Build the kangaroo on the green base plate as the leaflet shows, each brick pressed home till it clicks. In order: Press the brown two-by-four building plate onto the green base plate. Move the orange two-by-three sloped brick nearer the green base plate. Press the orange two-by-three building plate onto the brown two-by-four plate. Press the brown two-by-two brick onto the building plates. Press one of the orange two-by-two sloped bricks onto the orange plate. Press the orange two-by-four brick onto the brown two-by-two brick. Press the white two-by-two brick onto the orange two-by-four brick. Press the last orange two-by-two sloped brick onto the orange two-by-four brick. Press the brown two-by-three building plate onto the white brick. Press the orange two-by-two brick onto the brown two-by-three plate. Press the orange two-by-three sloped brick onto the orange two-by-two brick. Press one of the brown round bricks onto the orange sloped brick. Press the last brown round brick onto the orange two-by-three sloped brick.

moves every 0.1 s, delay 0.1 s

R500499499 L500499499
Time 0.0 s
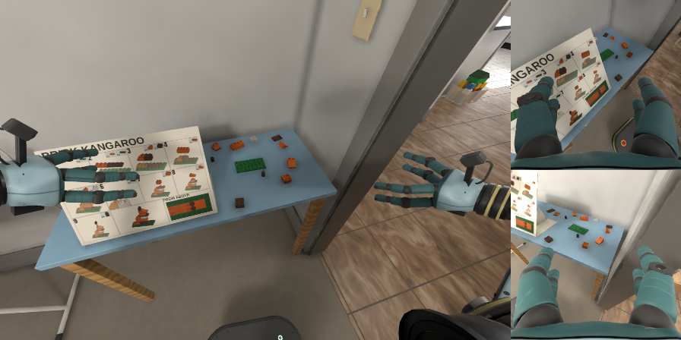C548 R587590322445540574577489563112t519434631i519566631m481566631r481434631e590620233 L431575312542558570586499449111t519566631i519434631m481434631r481566631e399609236 E491547

hold
hold
R500500499
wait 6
B503500503
B509500512
B518500524
B528500536
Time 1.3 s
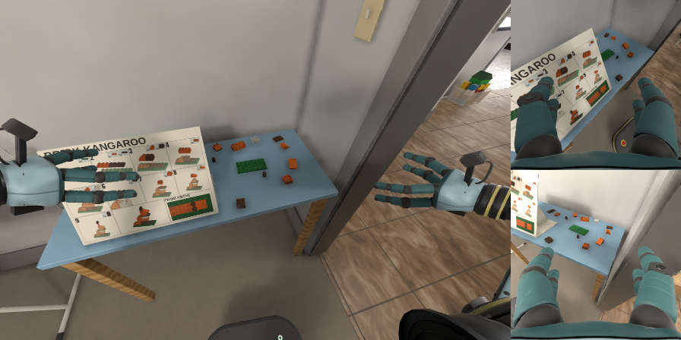C548 R587590322445540574577489563112t519434631i519566631m481566631r481434631e589620236 L431575312542558570586499449111t519566631i519434631m481434631r481566631e398609237 E491547

L499502503 B537501547
B544501556
B549502564
B554502570
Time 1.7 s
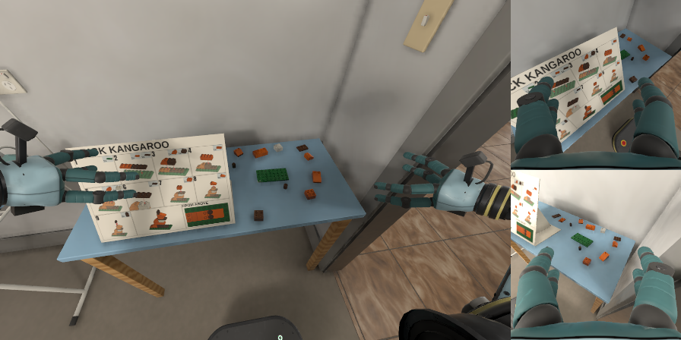C548 R587590322445540574577489563112t519434631i519566631m481566631r481434631e588620238 L431575312542558570586499449111t519566631i519434631m481434631r481566631e398609236 E491547

B557503574
B559503576
B559503577
B558503575
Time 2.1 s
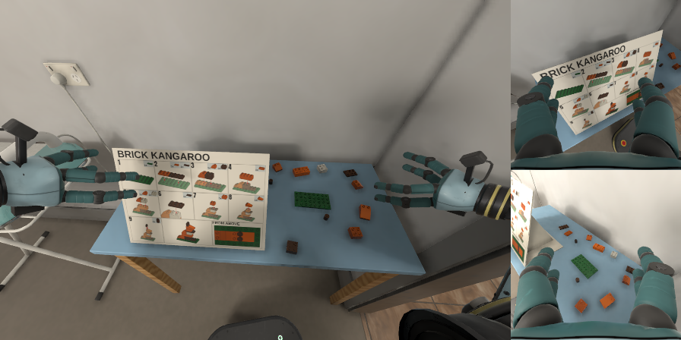C548 R587590322445540573577489563112t519434631i519566631m481566631r481434631e588620238 L431575312542558570586499449111t519566631i519434631m481434631r481566631e398609235 E491547

B555503571
B551502566
B545501559
B538501550
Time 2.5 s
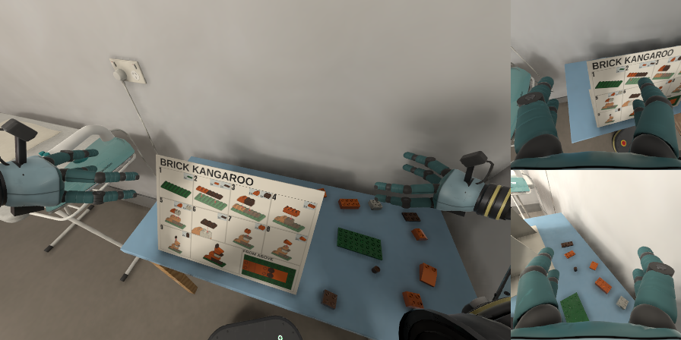C548 R587590322445540573577489563112t519434631i519566631m481566631r481434631e589620236 L431575312542558570586499449111t519566631i519434631m481434631r481566631e398609235 E491547

B531501539
B522500528
B512500516
hold
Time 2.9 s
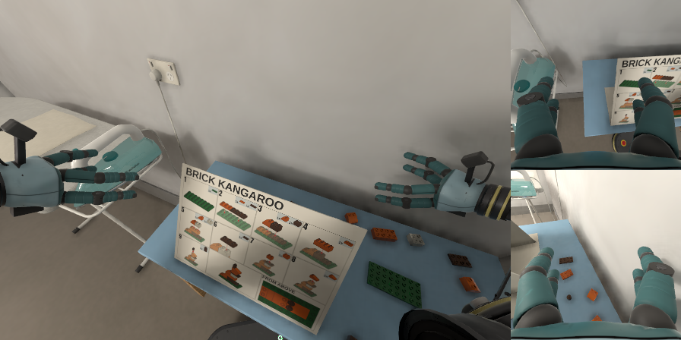C548 R587590321445540573577489563112t519434631i519566631m481566631r481434631e590620232 L431575311542558570586498449111t519566631i519434631m481434631r481566631e399609234 E491547

hold
hold
hold
hold
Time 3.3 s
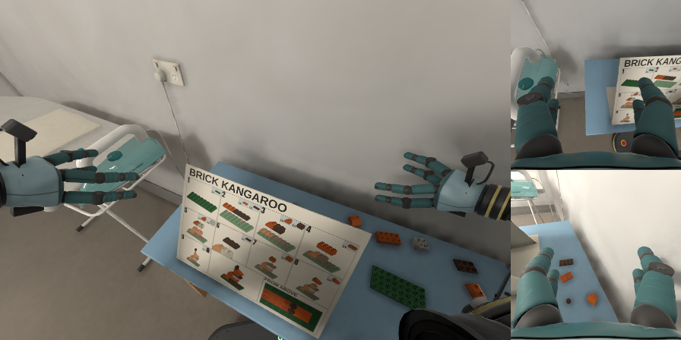C548 R587590322445540574577489563112t519434631i519566631m481566631r481434631e590620233 L431575312542558570586499449111t519566631i519434631m481434631r481566631e399609236 E491547

hold
hold
hold
R500497499 L500497499
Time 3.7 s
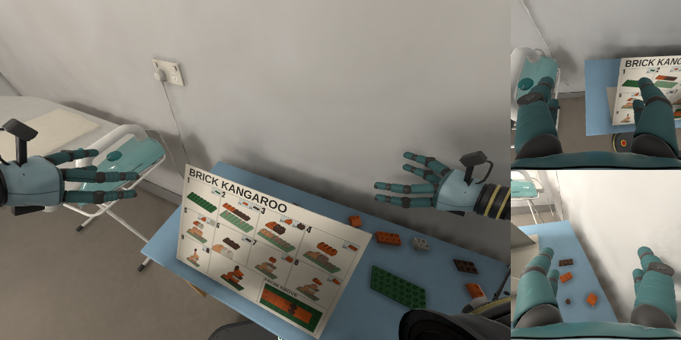C548 R587590322445540574577489563112t519434631i519566631m481566631r481434631e590620233 L431575312542558570586499449111t519566631i519434631m481434631r481566631e399609235 E491547

R500491499e500491500 L500491499e500491500
R500482499e500482500 L500483499e500483500
R500474499e501475500 L500474499e499475501
R500468499e504473503 L500468499e497470504
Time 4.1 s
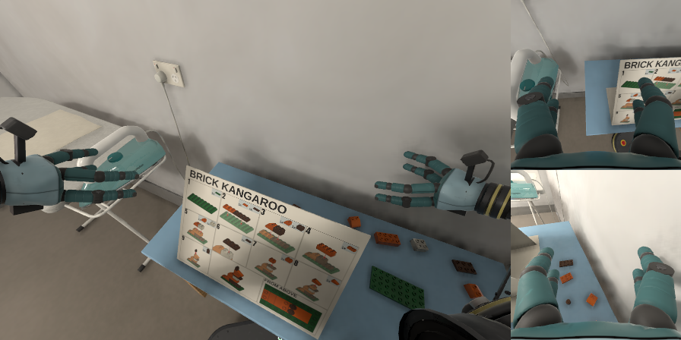C548 R587589322445540573577489563112t519434631i519566631m481566631r481434631e590619233 L431575312542558570586499449111t519566631i519434631m481434631r481566631e399607236 E491547

R500469499e503473502 L500469499e497471503
R500472499e501474501 L500472499e499473501
R500475499e499475500 L500475499e501475499
R500474499e500475500 L500474499e500475500
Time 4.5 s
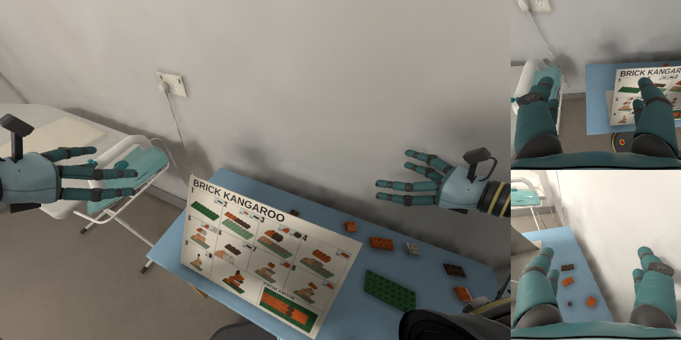C548 R587588322445540573577489563112t519434631i519566631m481566631r481434631e591618234 L431573312542558570586499449111t519566631i519434631m481434631r481566631e398606236 E491547

R500474499e500475500 L500474499e500475500
R500474499e500475500 L500474499e500475500
R500475499e499475500 L500475498e501475500
R500475499e499475499 L500475498e501476499
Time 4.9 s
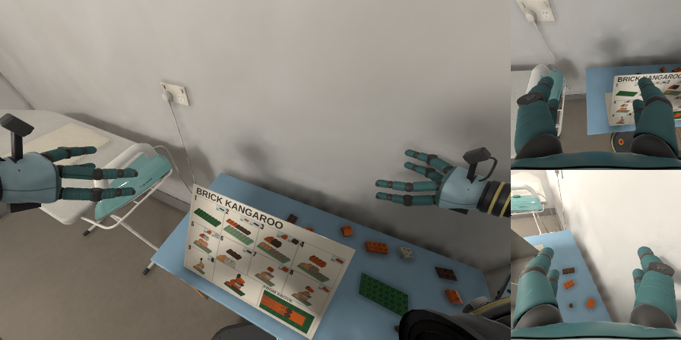C548 R587588322445540574577489563112t519434631i519566631m481566631r481434631e591618234 L431573312542558570586499449111t519566631i519434631m481434631r481566631e398606237 E491547

R500478498e497475498 L500478498e502477497
R500483498e495479497 L500483499e504481495
Re496487497
hold
